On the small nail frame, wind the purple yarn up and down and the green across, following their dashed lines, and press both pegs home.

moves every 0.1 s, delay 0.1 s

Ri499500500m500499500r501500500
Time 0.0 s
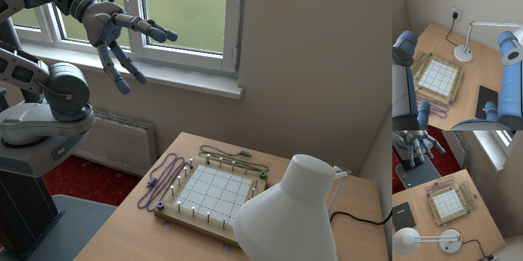C535 R474552397578558476450536421160t500407658i593500658m500593658r407500658e363540398

Ri498500500m500498500r502500500
Ri481500506m500481506r519500506
hold
Ri481500505m500481505r519500505
Ri481500503m500481503r519500503
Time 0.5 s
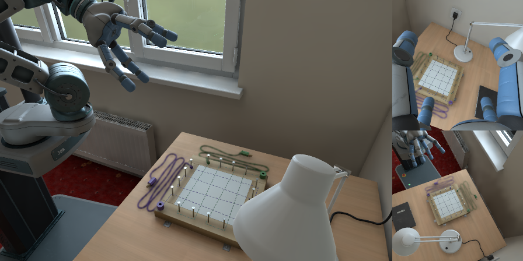C535 R474552397578558476450536421152t500407658i578500663m500578663r422500663e363540398

Ri481500502m500481502r519500502
Ri481500501m500481501r519500501
Ri481500500m500481500r519500500
Ri481500499m500481499r519500499
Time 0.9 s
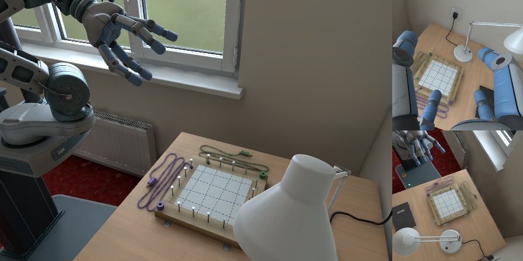C535 R474552397578558476450536421130t500407658i556500665m500556665r444500665e363540398

Ri481500498m500481498r519500498
Ri481500497m500481497r519500497
Ri482500496m500482496r518500496
Ri483500495m500482495r517500495
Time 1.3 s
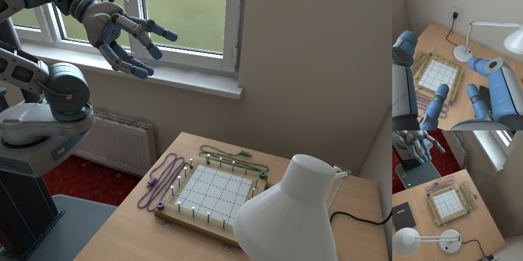C535 R474552397578558476450536421108t500407658i533500663m500533663r467500663e363540398

Ri487500495m500482494r513500495 B502500500
Rm500483493 B511500500
Rm500483492 B526500500
Rm500484491 B538500500
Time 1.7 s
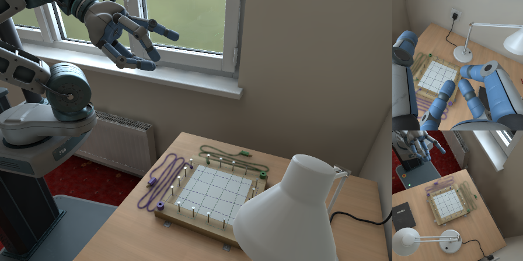C535 R476552396578558476450536421087t500407658i519500658m500513656r481500658e365540398

Rm500485490 B542500500
Rm500485489 B536500500
Rm500486489 B522500500
Rm500487488
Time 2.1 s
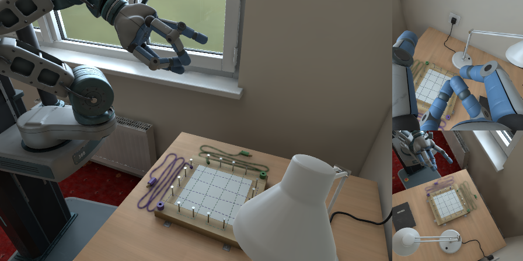C535 R493553392578558476450535421068t500407658i518500657m500494644r482500657e381539394

Rm500488487
Rm500490489
Rm500493490
Rm500496492
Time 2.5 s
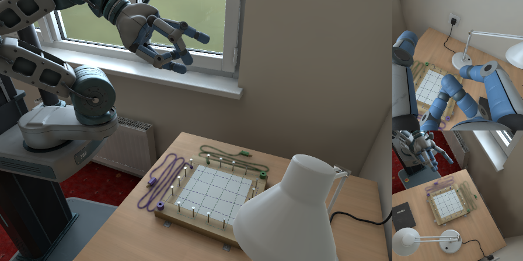C535 R493552392578558476450536421055t500407658i518500657m500480630r482500657e382540393

Rm500498493
Rm500498494
Rm500498494
Rm500499494
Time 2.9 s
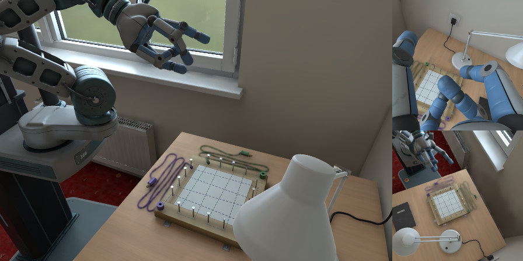C535 R493552392578558476450536421051t500407658i518500657m500477622r482500657e382540393

Rm500499494
Rt500504499m500499494
Rt500515503m500499494
Rt500534507m500500494
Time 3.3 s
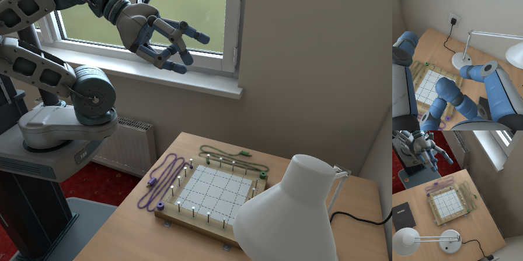C535 R493552392578558476450536421047t500410657i518500657m500476615r482500657e382540393

Rt500533505m500500494
Rt500534501m500500494
Rt500533496m500500494
Rt500532493m500500494
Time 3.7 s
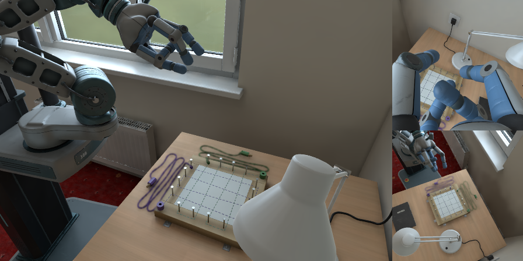C535 R493552392578558476450536421005t500451663i518500657m500475608r482500657e382540393

Rt500531490m500501494
Rt500529486m500501494
Rt500526484m500501495
Rt500522485
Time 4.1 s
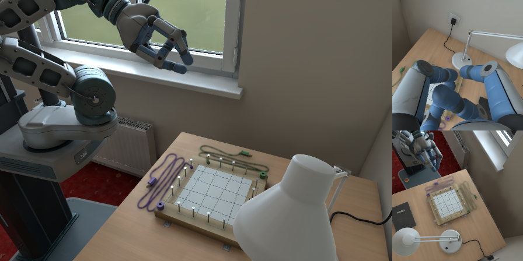C535 R493552392578558476450536421000t500491650i518500657m500476600r482500657e382540393

Rt500518488
Rt500516489
Rt500515488
Rt500515487
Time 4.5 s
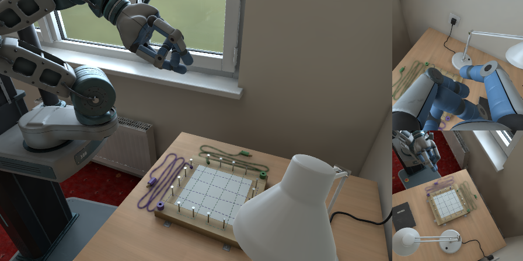C535 R493552392578558476450536421000t500513635i518500657m500477598r482500657e382540393

R501501501499499501500t500514487
R503502503496497503500t500511489
R505504506494494506500
R508505508492491508500m500496501e511487498
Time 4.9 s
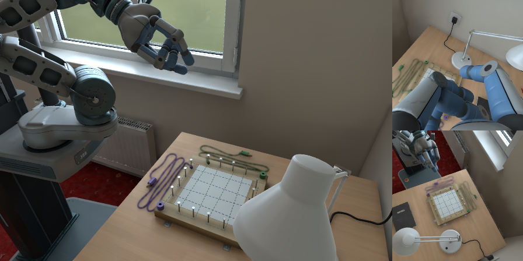C535 R494553393577559476451531419000t500521629i518500657m500481596r482500657e383539394

R510507510489489510500e515485497
R511510512487486512500e518482499
R511513516485483514500e520480501
R512515517484481515500m500495500e524479503
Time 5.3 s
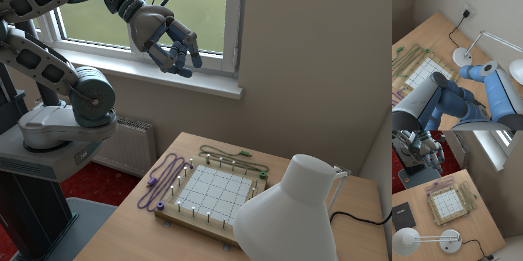C535 R498557398571568479463510407000t500521628i518500657m500481596r482500657e389532393

R513518519482479517500e528478504
R513521521481476519500e531478506
R511524522481473521500e533479508
R510528522481471522500e535482511
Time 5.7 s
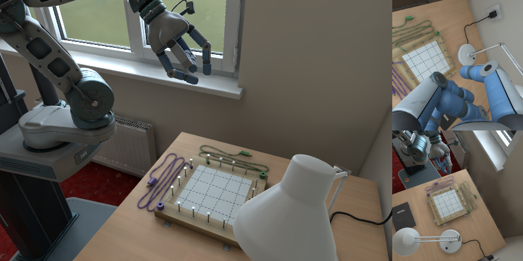C535 R503565406558579481497478402000t500521628i518500657m500481596r482500657e401523395

R508532523481469523500e538484513
R505535524481467524500e539488515
R502538523482465525500e540491518
R499541522483464526500e540496520
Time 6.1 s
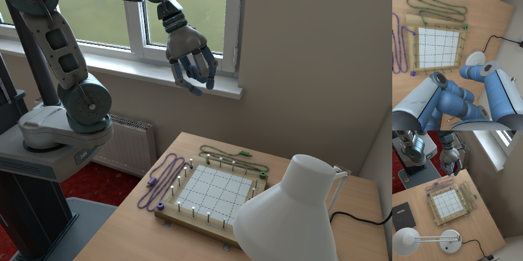C535 R505579415537590479549461422000t500521628i518500657m500481596r482500657e417516401

R496543521485464526500e539501522
R492545519486464527500e538506523
R488546517488464528500e536510524
R484546514490465529500e533514525
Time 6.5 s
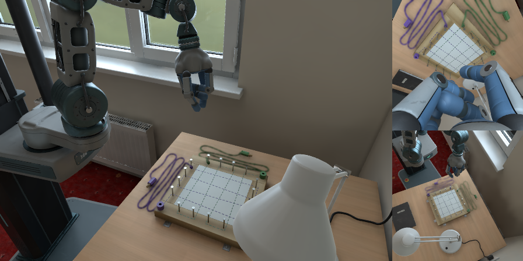C535 R502598424513595471592477468000t500521628i518500657m500481596r482500657e434516410

R482546511491466529500e530518525
R480545508493468528500e527523523
R478544505494470528500e522525522
R476541502496472527500e519526520
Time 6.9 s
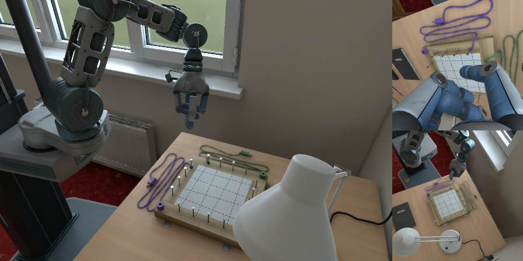C535 R493617428490591460597517516000t500521628i518500657m500481596r482500657e447524421

R476538501497474526500e516527519
R476535498498477525500e512527516
R476532497498480523500e509527515
R478528496499483521500e506525511
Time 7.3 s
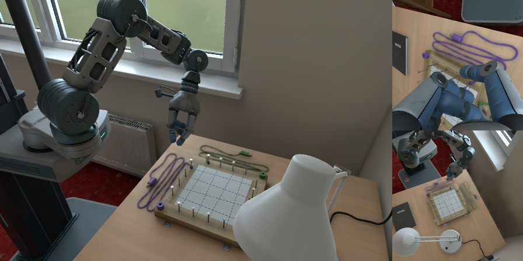C535 R483633427474582449572552546000t500521628i518500657m500481596r482500657e454535430

R481524495500486518500e506521509
R483521495500488516500
R486516496500491513500
R489511497500493509500e501514504
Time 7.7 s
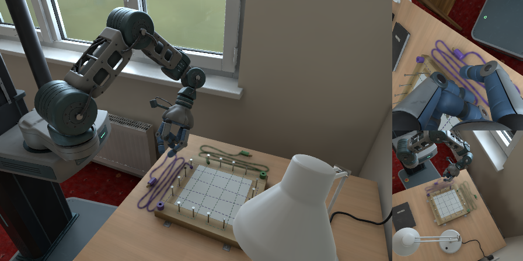C535 R474643425465573442546568558000t500521628i518500657m500481596r482500657e457544435

R493508497500496506500e499513501
R496504498500498503500
hold
hold
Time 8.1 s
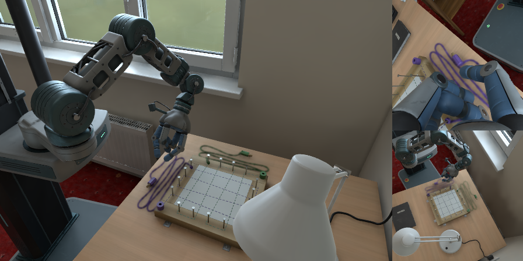C535 R472645424463571440537571560000t500521628i518500657m500481596r482500657e457549436

R496505494
R492510488500499500500
R488515481500498500500
R487518479501498500500
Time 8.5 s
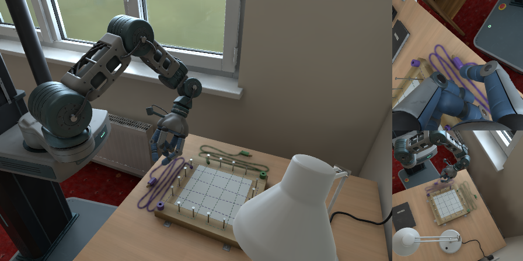C535 R470648421463571439537571560000t500521628i518500657m500481596r482500657e456549435

R488517481
R491513486501499500500
R494511490
R495511492
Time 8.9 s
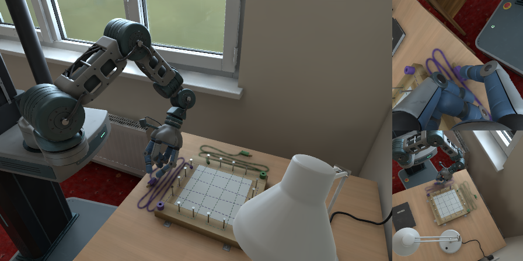C535 R465655414464571439535571561000t500521628i518500657m500481596r482500657e455551431

R497511493
R496509495
R495506498
R494503502
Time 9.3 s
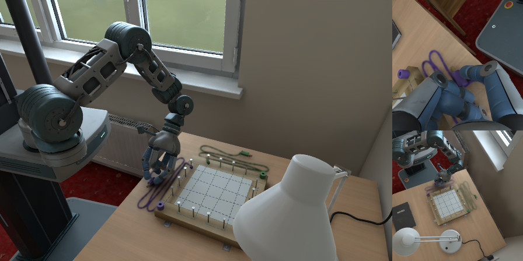C535 R463659411464571439535570562000t500521628i518500657m500481596r482500657e455553430

R494501504
R494501504
R495502502
R497503502
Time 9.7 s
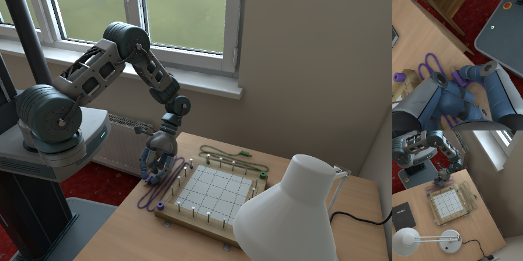C535 R461660413465571439536570562000t500521628i518500657m500481596r482500657e454553431

R498503501
R499503501e499504500
R500502500e499504499
R500502500500500500500e500503500
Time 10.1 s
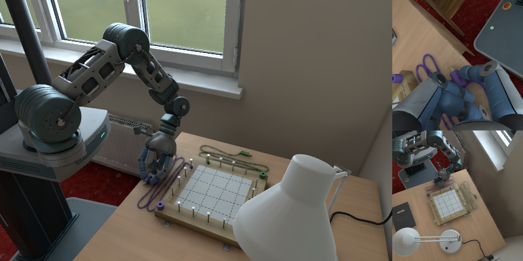C535 R460661413465571439536571561000t500521628i518500657m500481596r482500657e453554431

Ri500500501e500503500
Rr501500501
hold
Ri484500491r515500493
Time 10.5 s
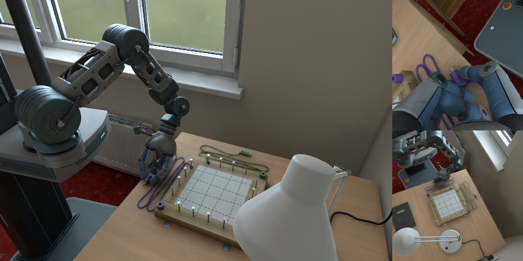C535 R460661413464571439536571561000t500521628i517500658m500481596r482500658e453554431

Rr516500491
Ri486500492r515500492
Ri488500494r514501493
Rr514501493
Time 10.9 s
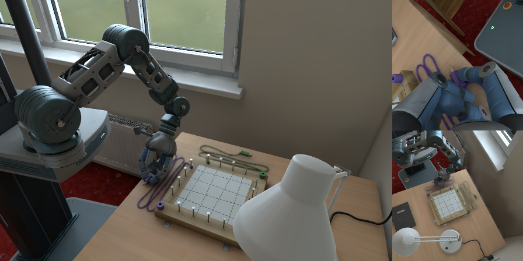C535 R460661413465571439536571561000t500521628i514500656m500481596r483500657e453554431

Rr514501493
Rr513501493
Rr513501493
Rr513501493
hold
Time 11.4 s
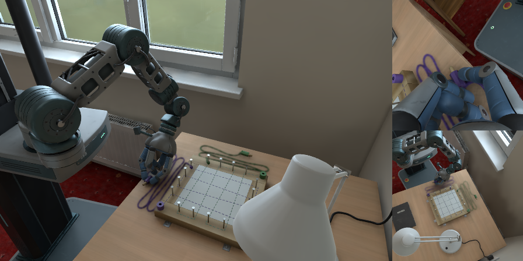C535 R460661413465571439536571561000t500521628i514500656m500481596r483500657e453554431

R500501500
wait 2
R501493501501499500500
R503483502501497500500
R506473505501491500500
R510469509501486500500
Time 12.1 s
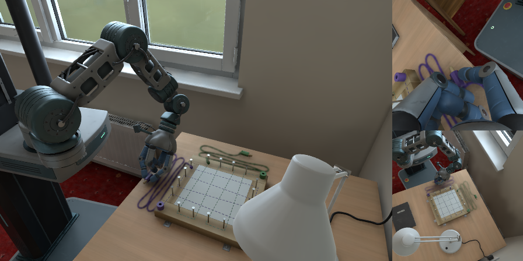C535 R461658414466571439535570562000t500521628i514500656m500481596r483500657e452551430

R513472512502484500500
R514479512502483500500
R514485512501482500500
R513489512501482500500
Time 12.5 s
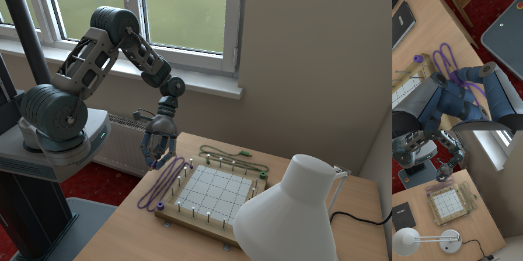C535 R466646418480574435520568571000t500521628i514500656m500481596r483500657e447543433

R513492513502481500500
R514494513502481499500
R515495512502481499500
R515496511502482500500
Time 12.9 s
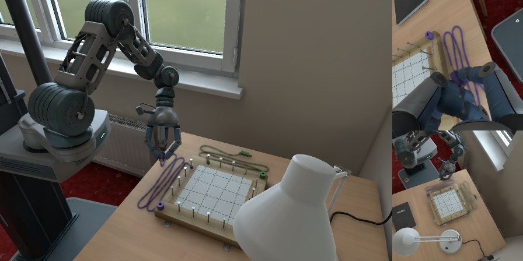C535 R472643423498575434500566575000t500521628i514500656m500481596r483500657e443539437

R517496509502484500500
R520497509501486499500
R526498507501487499500
R528500506502488499500
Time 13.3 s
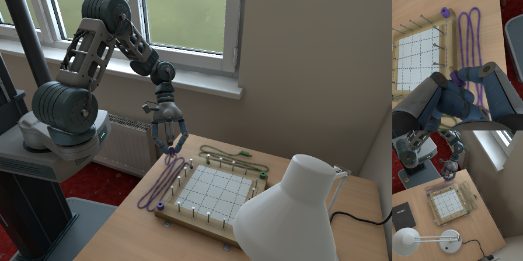C535 R480641427513577438483564575000t500521628i514500656m500481596r483500657e442537438

R519500503501493500500
R507500501500497500500
hold
hold
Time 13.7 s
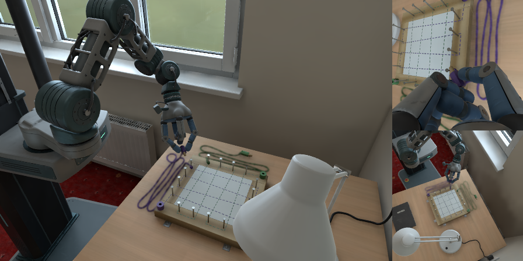C535 R488641429520578441474563573000t500521628i514500656m500481596r483500657e444537439

hold
hold
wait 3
R513501493e505505495
R528501486
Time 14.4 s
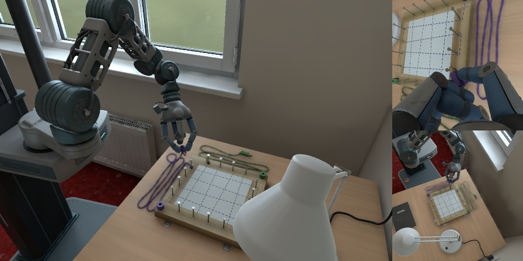C535 R488641429521578441474563573000t500521628i514500656m500481596r483500657e444537439

R541502479
R548501478500499499500
R551501477499498499500
R551500477499497499500
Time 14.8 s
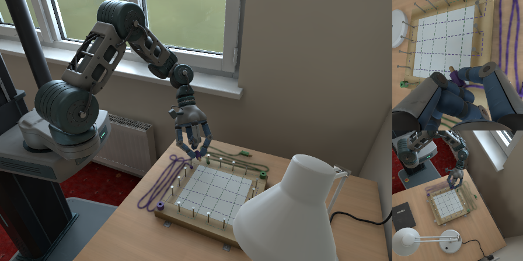C535 R504642422520578441474563573000t500521628i514500656m500481596r483500657e453540436

R552500478499496499500
R552500478499496498500
R553500477499496498500e526518490
R552500478499496498500
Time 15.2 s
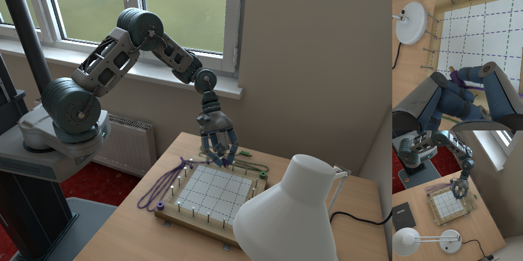C535 R525642412523577440471564571000t500521628i514500656m500481596r483500657e465545433

R549500479499497499500
R547500481499498499500
R545500481
R543500481
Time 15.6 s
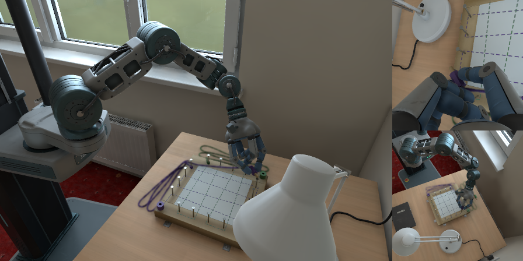C535 R546642403526576440469565570000t500521628i514500656m500481596r483500657e476554430

R540500483
R535503486
R524511488
R513520489
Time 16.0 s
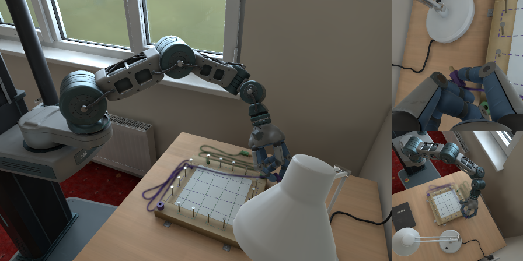C535 R562642395526576440469565570000t500521628i514500656m500481596r483500657e486563429

R505524488
R499522485500499499500e502512488
R492514475e496501478
R485507466
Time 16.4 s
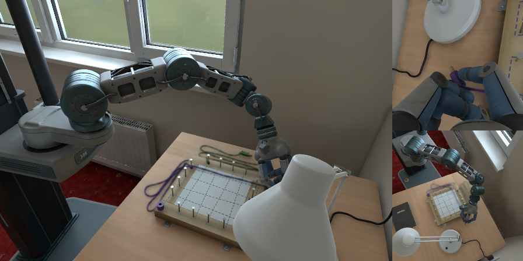C535 R565651390526576440469565569000t500521628i514500656m500481596r483500657e489570426

R482502460
R481501459
R481500459
R482499462
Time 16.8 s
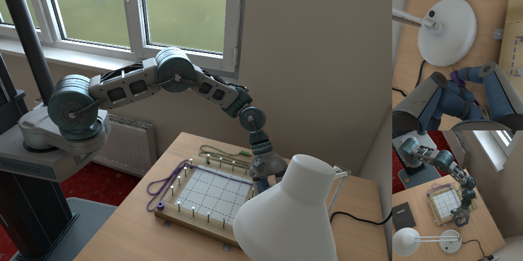C535 R558653374527575440469566569000t500521628i514500656m500481596r483500657e485565414

R487495473
R491490485
R496481500
R496475510
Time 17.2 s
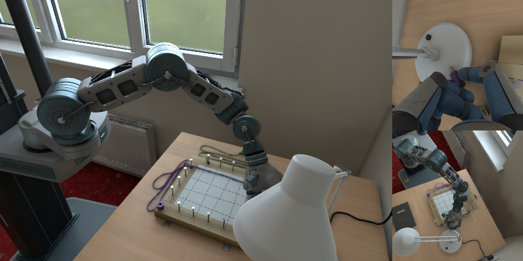C535 R553651362527576441469565569000t500521628i514500656m500481596r483500657e482559405

R491477519
R484484523
R476492525
R471498528e483488513
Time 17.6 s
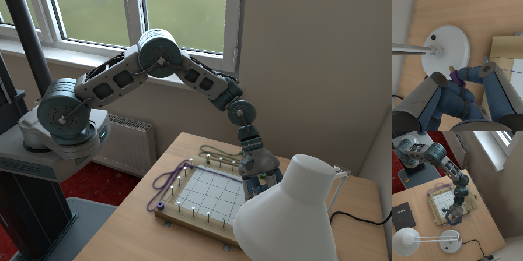C535 R549642369527576441469565569000t500521628i514500656m500481596r483500657e477551408

R468500530500501501500
R465500530501502501500
R463500532501503501500
R462500533501503501500
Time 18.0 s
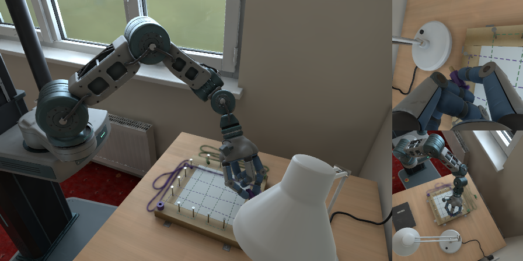C535 R536642381527576441470565570000t500521628i514500656m500481596r483500657e470545414

R462500533501503501500
R462500533501503501500
R461501533501503501500
R461501533501503501500
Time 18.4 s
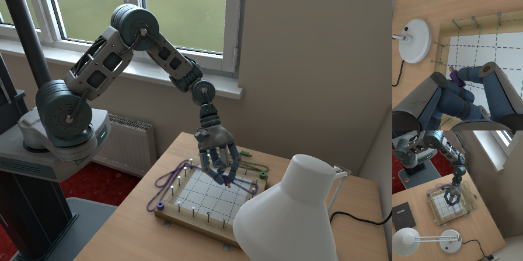C535 R519642395524577441472564572000t500521628i514500656m500481596r483500657e462540422

R461500532501503501500e479494515
R461500530501503502500
R459500526
R459501523
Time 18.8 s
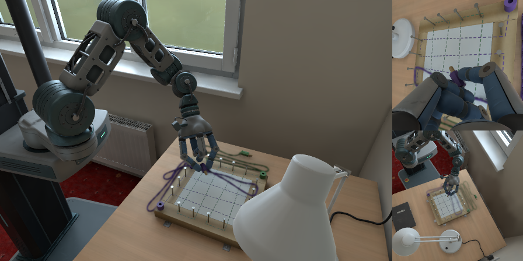C535 R503642408522578441474563573000t500521628i514500656m500481596r483500657e453536429

R459501520
R462502517
R470508512
R479515505
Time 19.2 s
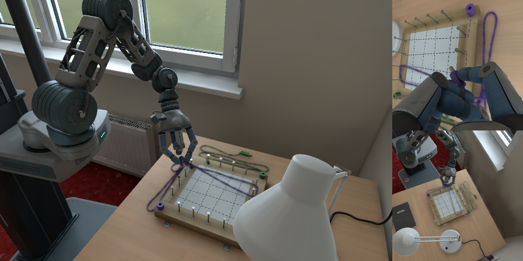C535 R486642417521578441475563573000t500521628i514500656m500481596r483500657e444533433

R486523498
R489525492
R489519483e498509496
R487510473
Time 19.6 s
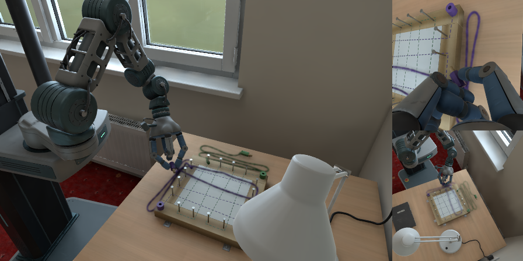C535 R479650416520578440475563573000t500521628i514500656m500481596r483500657e443537437

R485503465
R484501463
R484501462500500500500
R484500463
